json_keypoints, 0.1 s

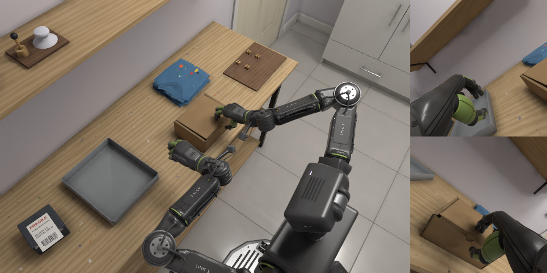R 519 -270 896, 39 -1 -92, 92 -3 39, 40, tips 16 20 124, 23 75 125, 6 75 125, -10 41 63, -21 39 57. L 531 -1 974, 56 -1 -83, -83 1 -56, 29, tips 15 -24 124, 24 -69 126, 6 -69 126, -10 -40 66, -21 -39 59. Base. Camera 83 477 2015, 33 -47 -82, -80 -61 3
{"right": {"points": [472.1, -269.0, 1006.1, 491.1, -269.1, 883.8, 546.7, -270.9, 907.4], "thumb": [15.6, 19.5, 124.0], "index": [23.4, 74.5, 124.7], "middle": [6.2, 75.4, 124.6], "ring": [-9.7, 40.7, 63.0], "little": [-21.4, 39.4, 57.5]}, "left": {"points": [464.4, 0.9, 1073.6, 510.9, -0.3, 960.3, 551.8, -1.0, 987.9], "thumb": [15.0, -24.5, 124.2], "index": [24.2, -68.7, 125.5], "middle": [6.4, -69.0, 125.6], "ring": [-9.8, -40.1, 65.9], "little": [-21.4, -39.0, 59.3]}, "base": [0.0, 0.0, 0.000]}

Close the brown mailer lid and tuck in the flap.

{"right": {"points": [472.0, -269.5, 1000.7, 491.4, -269.5, 878.6, 545.9, -271.3, 901.6], "thumb": [15.8, 20.1, 124.0], "index": [23.5, 74.4, 124.7], "middle": [6.1, 72.9, 124.2], "ring": [-9.7, 40.7, 63.1], "little": [-21.1, 39.5, 57.3]}, "left": {"points": [464.6, 0.7, 1073.5, 510.9, -0.5, 960.0, 552.2, -1.1, 987.8], "thumb": [15.5, -23.9, 124.2], "index": [24.2, -68.8, 125.5], "middle": [6.4, -69.0, 125.5], "ring": [-9.8, -40.1, 66.5], "little": [-20.7, -38.7, 59.4]}}
